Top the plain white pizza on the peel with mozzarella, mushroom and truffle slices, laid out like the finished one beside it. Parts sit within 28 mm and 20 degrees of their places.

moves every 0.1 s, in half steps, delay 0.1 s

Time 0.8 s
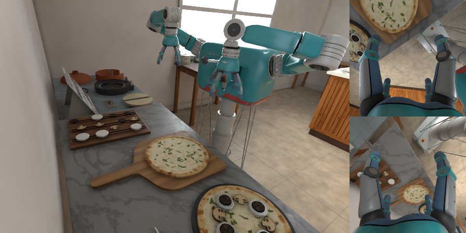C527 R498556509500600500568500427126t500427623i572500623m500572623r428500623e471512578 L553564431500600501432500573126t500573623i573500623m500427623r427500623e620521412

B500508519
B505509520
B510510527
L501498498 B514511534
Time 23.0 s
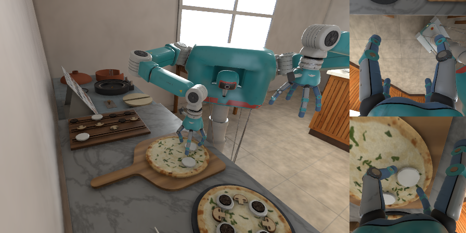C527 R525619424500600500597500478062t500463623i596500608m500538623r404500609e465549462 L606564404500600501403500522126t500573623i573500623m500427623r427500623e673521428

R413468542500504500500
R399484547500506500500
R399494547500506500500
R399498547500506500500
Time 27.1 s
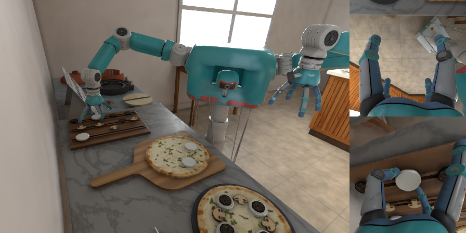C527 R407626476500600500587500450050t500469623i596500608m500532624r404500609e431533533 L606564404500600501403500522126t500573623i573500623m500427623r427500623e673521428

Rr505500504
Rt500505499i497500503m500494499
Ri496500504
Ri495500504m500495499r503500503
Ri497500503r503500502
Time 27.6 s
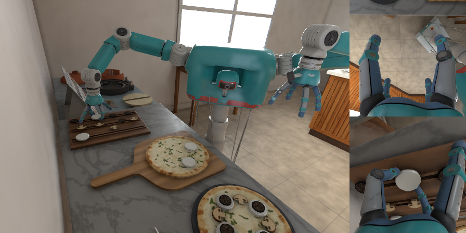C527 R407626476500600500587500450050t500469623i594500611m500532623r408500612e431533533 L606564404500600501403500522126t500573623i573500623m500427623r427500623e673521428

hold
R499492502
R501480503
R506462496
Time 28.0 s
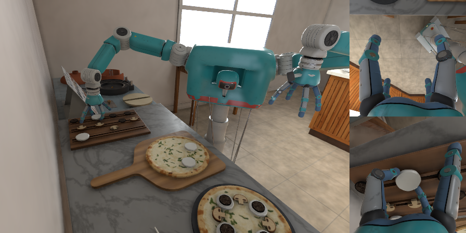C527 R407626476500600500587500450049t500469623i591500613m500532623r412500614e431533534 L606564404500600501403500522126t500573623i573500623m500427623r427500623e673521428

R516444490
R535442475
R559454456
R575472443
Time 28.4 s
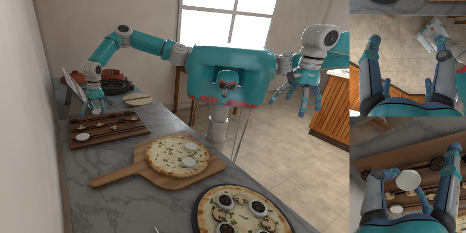C527 R410616473500600500587500450049t500469623i590500614m500532623r412500614e432530536 L606564404500600501403500522126t500573623i573500623m500427623r427500623e673521428

R580488437
R580496437
R582498437
R582498437
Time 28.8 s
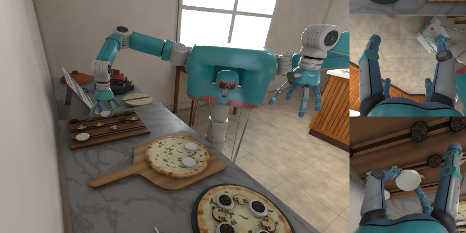C527 R427612460500600500587500450049t500469623i590500614m500532623r412500614e431532528 L606564404500600501403500522126t500573623i573500623m500427623r427500623e673521428

R581496435e505512431
R581498435
R583498436
R582498437
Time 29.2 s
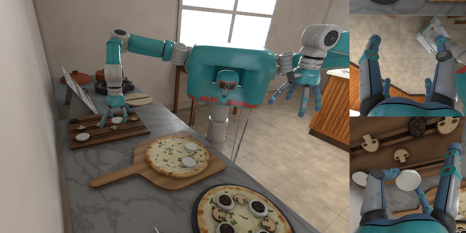C527 R445612445500600500587500450049t500469623i590500614m500532623r412500614e432535514 L606564404500600501403500522126t500573623i573500623m500427623r427500623e673521428

R580496437
R582496437
R582498437
R580498437e541508420
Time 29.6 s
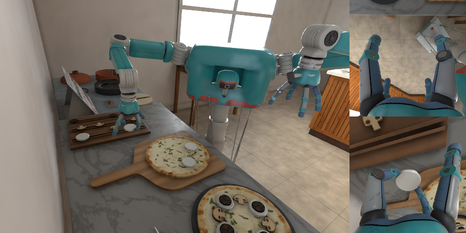C527 R462612431500600500587500450049t500469623i590500614m500532623r412500614e436539497 L606564404500600501403500522126t500573623i573500623m500427623r427500623e673521428

R580496437
R582496437
R582498437
R580502437
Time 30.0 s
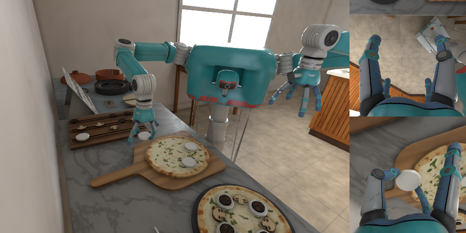C527 R480612417500600500587500450049t500469623i590500614m500532623r412500614e446542480 L606564404500600501403500522126t500573623i573500623m500427623r427500623e673521428

R579512438
R564522451
R537530474
R515528492
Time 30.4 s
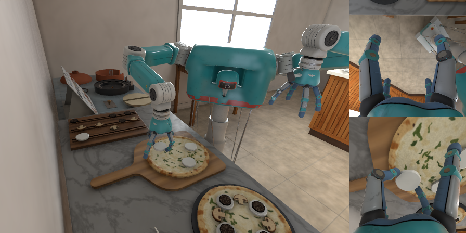C527 R496615404500600500587500450049t500469623i590500614m500532623r412500614e460547466 L606564404500600501403500522126t500573623i573500623m500427623r427500623e673521428

R503516499
R500504500
hold
hold
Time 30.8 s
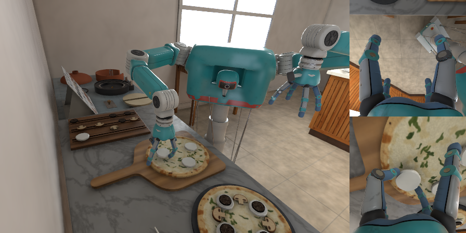C527 R498620402500600500587500450049t500469623i590500614m500532623r412500614e462549464 L606564404500600501403500522126t500573623i573500623m500427623r427500623e673521428

hold
R501512503e504504495
R502524501e507508495
R502522501
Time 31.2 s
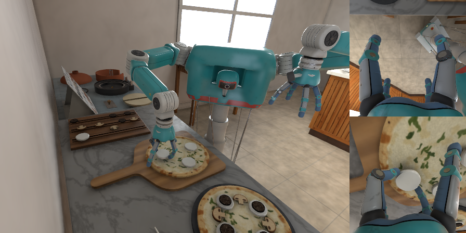C527 R498622403500600500587500450049t500469623i590500614m500532623r412500614e463550464 L606564404500600501403500522126t500573623i573500623m500427623r427500623e673521428

R502512501500502500500t500503500m500496499
R501504503t500501500m500499500
R501500503500500500500t500499500m500501500
Rt500498500m500502500
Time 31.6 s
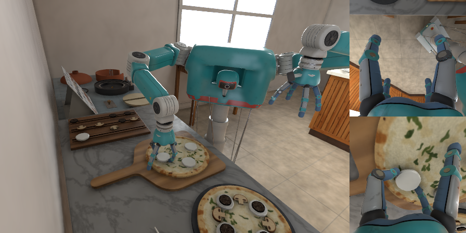C527 R499625402500600500586500449050t500469623i590500614m500532623r412500614e463551464 L606564404500600501403500522126t500573623i573500623m500427623r427500623e673521428

Rt500497500m500504500
Rt500496500m500505500
Rt500496500i503500498m500506500r496500497
Ri504500496m500505500r494500496
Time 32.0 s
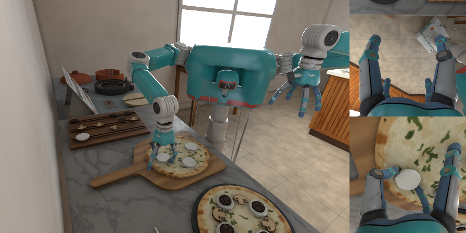C527 R499625402500600500586500450057t500465624i591500613m500535623r411500614e463551464 L606564404500600501403500522126t500573623i573500623m500427623r427500623e673521428

Ri504500496m500504500
Rr496500497
Ri502500498r498500498
R500496500i502500498
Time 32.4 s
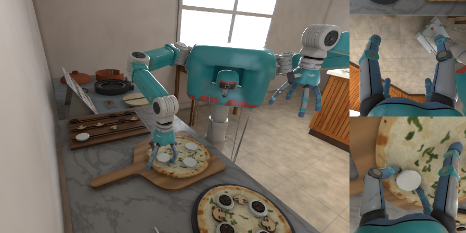C527 R499625402500600500586500450062t500463624i592500613m500539623r405500610e463551464 L606564404500600501403500522126t500573623i573500623m500427623r427500623e673521428

R500494500i502500498
R501484503m500499500r497500497
R498472504r497500497
R486454506i504500497m500498500
R468444511t500497500m500501500r498500498
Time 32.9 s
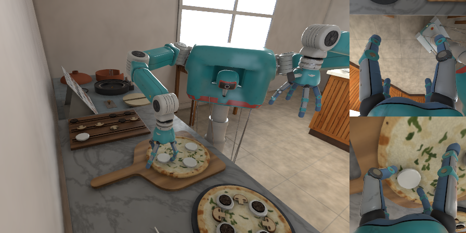C527 R498622402500600500586500449062t500463624i590500614m500539623r406500611e463550464 L606564404500600501403500522126t500573623i573500623m500427623r427500623e673521428

R436450522500496500500m500501500
R409466531501490498500i503500497
R396484536501488498500i503500497r498500498e442484554
R394492535500486500500i503500497
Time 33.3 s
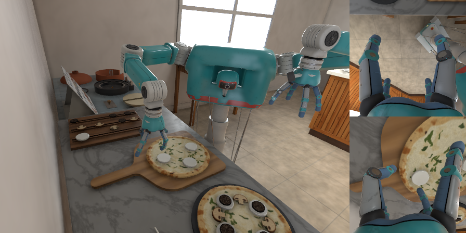C527 R485613406500600500588500452065t500461623i593500611m500539623r407500611e454545471 L606564404500600501403500522126t500573623i573500623m500427623r427500623e673521428

R394496535500484500500
R391498536500484500500r498500498
R391498536500486500500
R394496535499486502500r498500498e471494546
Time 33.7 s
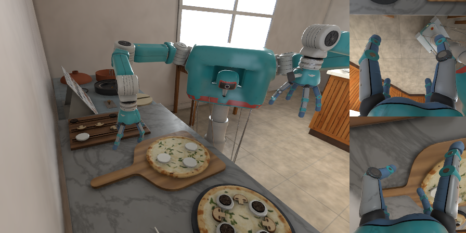C527 R462612414500600500593500463065t500460623i593500612m500539623r408500612e444543483 L606564404500600501403500522126t500573623i573500623m500427623r427500623e673521428

R394496535499484502500r496500496e475494541
R394496535500484500500e480498537
R392498534500484500500e483504534
R394498535500486500500e488504525
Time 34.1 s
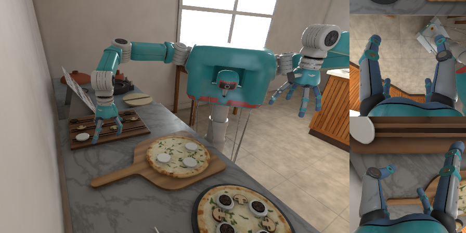C527 R438612421500600500596500473065t500460623i593500611m500539623r408500612e438543493 L606564404500600501403500522126t500573623i573500623m500427623r427500623e673521428

R397496534500486500500e491506518
R405496531499484502500e494508513
R426496524499484502500e498506504
R449498517500486500500
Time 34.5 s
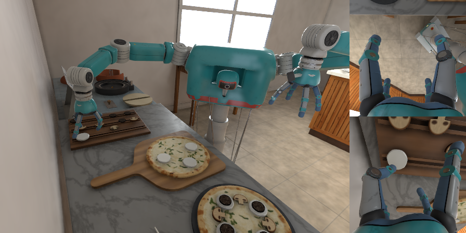C527 R416612428500600500599500484065t500460623i593500611m500539623r408500612e436544497 L606564404500600501403500522126t500573623i573500623m500427623r427500623e673521428

R473496509500490500500
R488496505
R496498503499498502500
hold
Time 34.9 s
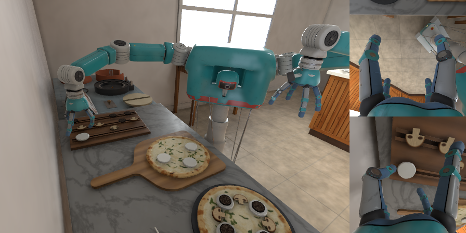C527 R408612431500600500600500492065t500460623i593500611m500539623r408500612e436545497 L606564404500600501403500522126t500573623i573500623m500427623r427500623e673521428

R502498501500500500500
hold
R502500501
R499520497500498500500
R498542495500496500500
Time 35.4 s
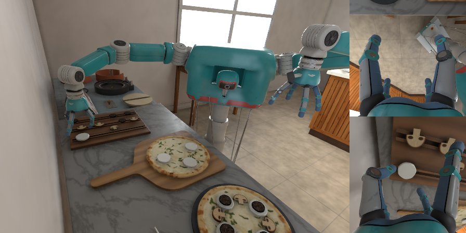C527 R408613431500600500600500492065t500460623i593500611m500539623r408500612e436545497 L606564404500600501403500522126t500573623i573500623m500427623r427500623e673521428

R500552496500494500500
R499548497500494500500
R500534500500494500500
R500518500
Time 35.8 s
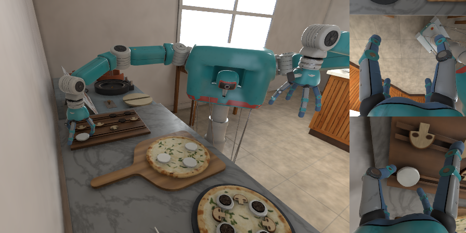C527 R408623429500600500600500496065t500460623i593500611m500539623r408500612e438551494 L606564404500600501403500522126t500573623i573500623m500427623r427500623e673521428

hold
hold
Rt500505500m500496500
Rt500512500m500488500
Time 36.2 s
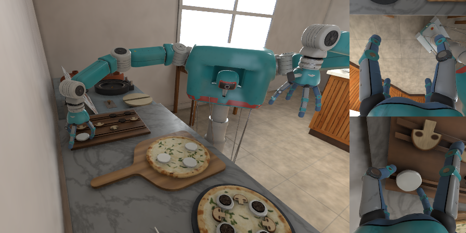C527 R408626429500600500600500497065t500460623i593500611m500539623r408500612e438553493 L606564404500600501403500522126t500573623i573500623m500427623r427500623e673521428

Rt500513500m500488500
Rt500504500m500497500
R501498503t500500498i502500498m500496498r497500498
Rt500500498i501500499r499500499
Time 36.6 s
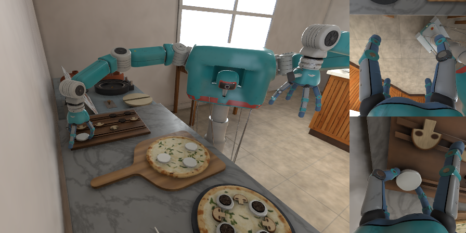C527 R408626429500600500600500497051t500470624i593500611m500534624r408500612e438553493 L606564404500600501403500522126t500573623i573500623m500427623r427500623e673521428

Rt500505498i499500500m500492498
Rt500505500m500493499r501500501
Rr503500502
Ri502500498
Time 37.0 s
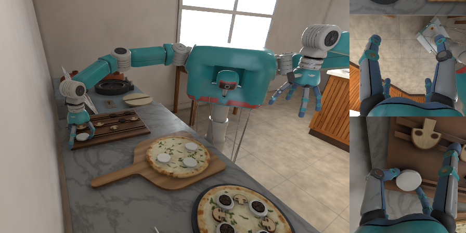C527 R408626429500600500600500497050t500470623i590500614m500533623r407500611e438553493 L606564404500600501403500522126t500573623i573500623m500427623r427500623e673521428

Rr502500501
R499496502r502500502
R499486502
R503472504
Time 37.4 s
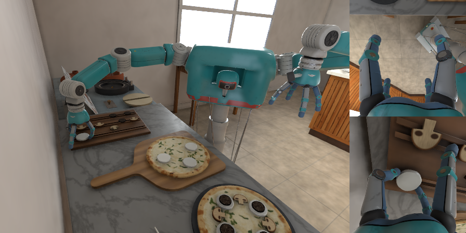C527 R408626429500600500600500497050t500470623i588500615m500533624r410500614e438553493 L606564404500600501403500522126t500573623i573500623m500427623r427500623e673521428

R514452503r499500499
R530440501
R560446500e490456526 Le500498500
R587464500
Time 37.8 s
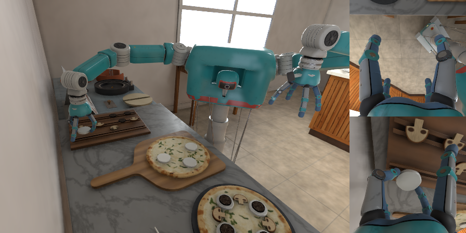C527 R413616429500600500600500497049t500470624i588500615m500532624r412500615e437548496 L606564404500600501403500522126t500573623i573500623m500427623r427500623e673521428

R600480500
R602492501
R601496498
R601498498
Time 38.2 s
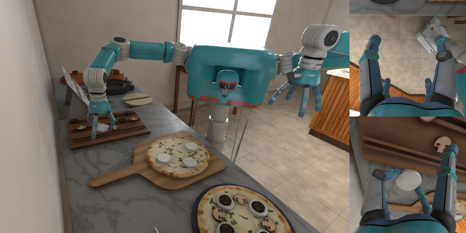C527 R434612429500600500600500497049t500470624i588500615m500532624r412500615e435542500 L606564404500600501403500522126t500573623i573500623m500427623r427500623e673521428

R603498499500500500500e507490486
R603498499
R603496499
R603498499
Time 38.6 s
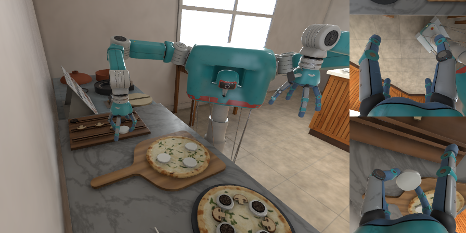C527 R456612428500600500600500497049t500470624i588500615m500532624r412500615e436540497 L606564404500600501403500522126t500573623i573500623m500427623r427500623e673521428

R601498498
R603498499
R603498499e526502455
R602500501e531504450
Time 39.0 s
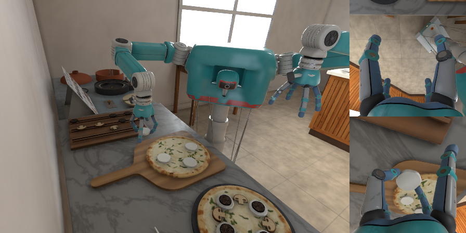C527 R479612428500600500600500497049t500470624i588500615m500532624r412500615e440542489 L606564404500600501403500522126t500573623i573500623m500427623r427500623e673521428

R600506500e536510449
R594514499e539514448
R564526500
R533528501
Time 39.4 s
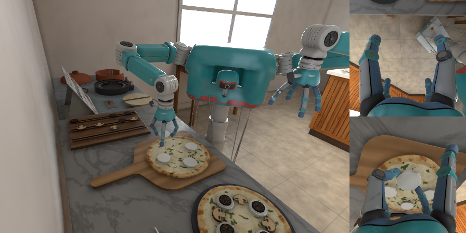C527 R500615427500600500600500497049t500470624i588500615m500532624r412500615e448543478 L606564404500600501403500522126t500573623i573500623m500427623r427500623e673521428

R513522502
R504510502
hold
hold
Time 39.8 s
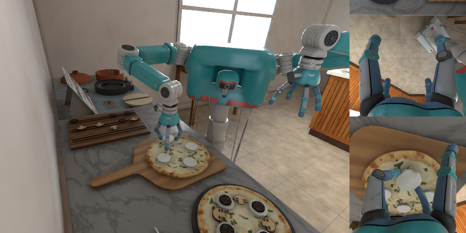C527 R502620427500600500600500497049t500470624i588500615m500532624r412500615e450546475 L606564404500600501403500522126t500573623i573500623m500427623r427500623e673521428

hold
R500512500
R502526501
R502524501
R500512500t500503499i503500498m500495499
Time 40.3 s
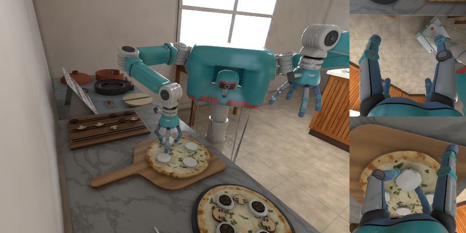C527 R502623427500600500600500497049t500470624i588500615m500532624r412500615e450548475 L606564404500600501403500522126t500573623i573500623m500427623r427500623e673521428

Rt500501500i501500499m500498500r499500499
R501500503t500499500i501500500m500501500r499500500
Rt500498500m500502500
Rt500497500i499500501m500504500r499500499
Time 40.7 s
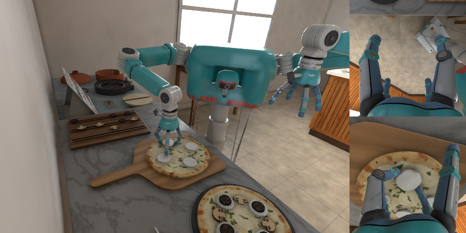C527 R502625427500600500600500497050t500469624i589500615m500533624r413500616e451550475 L606564404500600501403500522126t500573623i573500623m500427623r427500623e673521428

Rt500496500m500505500
Rt500495500i504500497m500506500r496500497
Ri505500496m500505499r494500495
Ri507500494m500504499r494500495
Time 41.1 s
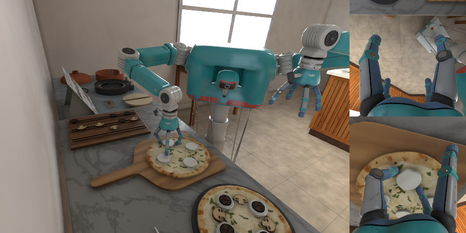C527 R502625427501600500600499497059t500465624i588500615m500537624r411500615e451550475 L606564404500600501403500522126t500573623i573500623m500427623r427500623e673521428

Ri504500497m500501500r495500496
Ri503500497m500498500
Ri503500497
R500494500i503500497
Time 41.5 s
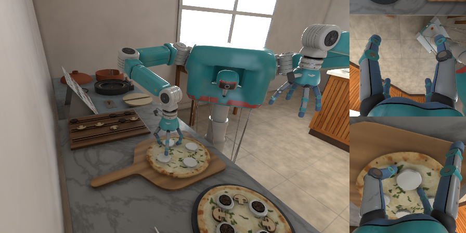C527 R502625427500600500600500497064t500463624i593500612m500540623r404500609e451550475 L606564404500600501403500522126t500573623i573500623m500427623r427500623e673521428

R500484500
R498472504
R487454509
R470444516t500503499m500496500
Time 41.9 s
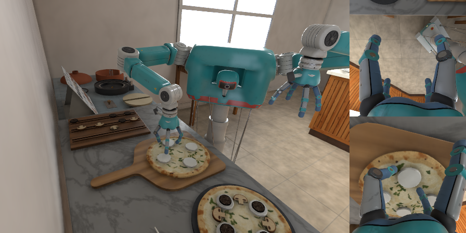C527 R502622427500600500600500497062t500463624i596500609m500538623r404500609e450548475 L606564404500600501403500522126t500573623i573500623m500427623r427500623e673521428

R443452526500494500500t500505499i499500501
R423470536502486501500t500503500i501500500m500497500
R414484540500480500500t500503499i500500501m500496499
R413492542500478500500t500499500i501500500m500499500e460476572
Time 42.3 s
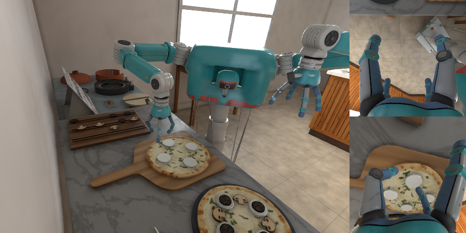C527 R491613432500600500600500502055t500467623i596500609m500535623r404500609e443542485 L606564404500600501403500522126t500573623i573500623m500427623r427500623e673521428

R411496541500478500500
R412498539500478500500
R412500539500478500500
R412496539500476500500
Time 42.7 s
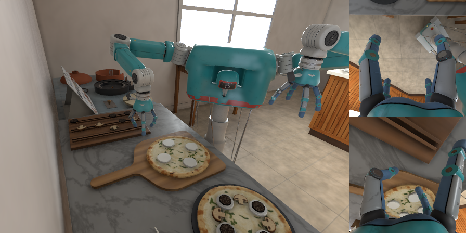C527 R471612440500600500598500519055t500466623i596500609m500534623r404500609e435538501 L606564404500600501403500522126t500573623i573500623m500427623r427500623e673521428

R412496539500476500500
R412496539500476500500
R412498539499476502500
R415498538499478502500
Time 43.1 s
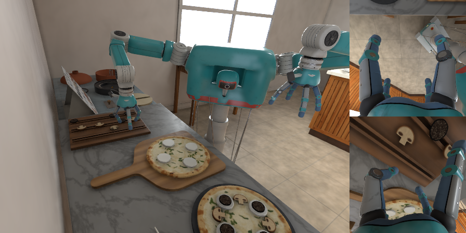C527 R452612449501600500593499536055t500466623i595500610m500534623r404500609e432536515 L606564404500600501403500522126t500573623i573500623m500427623r427500623e673521428

R433496532500478500500
R453496524500478500500
R472498513502484501500
R488498505
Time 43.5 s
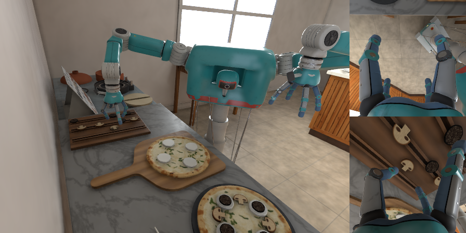C527 R437612455500600500586500551055t500466623i595500610m500534623r404500609e431534524 L606564404500600501403500522126t500573623i573500623m500427623r427500623e673521428

R496498503500498500500
hold
hold
hold
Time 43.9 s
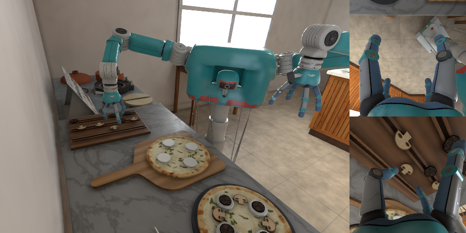C527 R435612456500600500584500554055t500466623i595500610m500534623r404500609e431533525 L606564404500600501403500522126t500573623i573500623m500427623r427500623e673521428

R501526498
R499554497499498502500
R497560496
R497550496500498500500e500516478
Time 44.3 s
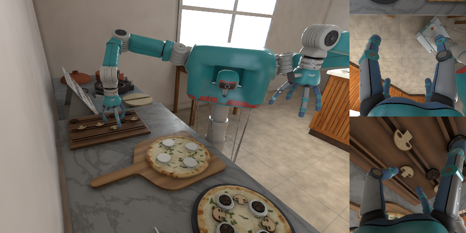C527 R435618456500600500584500554055t500466623i595500610m500534623r404500609e431536523 L606564404500600501403500522126t500573623i573500623m500427623r427500623e673521428

R500534500500498500500
R502516501
R501506503
hold
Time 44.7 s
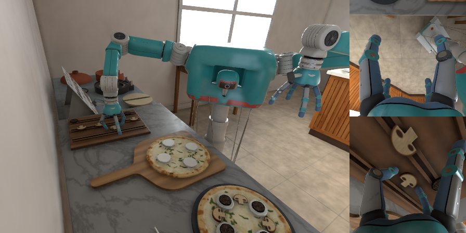C527 R435627455500600500583500555055t500466623i595500610m500534623r404500609e431539520 L606564404500600501403500522126t500573623i573500623m500427623r427500623e674521428

Rt500504500m500496500
Rt500512500m500489500
hold
Rt500501500m500498500
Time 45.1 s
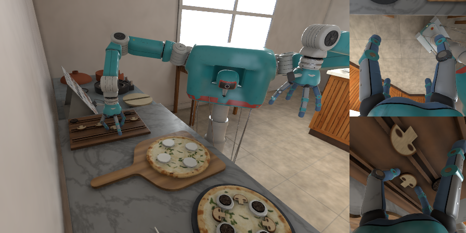C527 R435627455500600500583500555043t500473623i595500610m500529623r404500609e431539520 L606564404500600501403500522126t500573623i573500623m500427623r427500623e674521428

Rt500501499i499500500m500496499r501500501
Rt500503498i498500501m500494498r503500502
Ri498500502r503500503
Rt500504499
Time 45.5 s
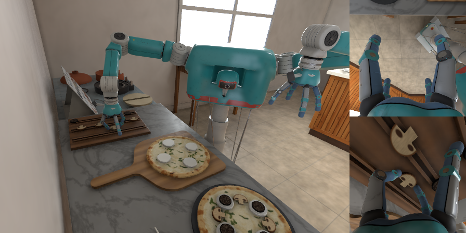C527 R435627455500600500583500555040t500474623i592500613m500527623r406500611e431539520 L606564404500600501403500522126t500573623i573500623m500427623r427500623e674521428

Ri501500499r504500503
Rr503500502
hold
R499496502i499500501r502500502
R499486502i497500502
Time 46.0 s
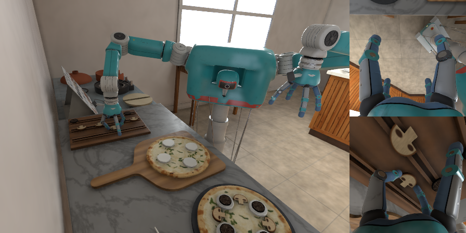C527 R435627455500600500583500555039t500475623i592500612m500527623r410500613e431539520 L606564404500600501403500522126t500573623i573500623m500427623r427500623e674521428

R502472501
R512452499500506500500i499500500r499500499
R525436494500512500500i499500501r498500498
R554440486500518500500
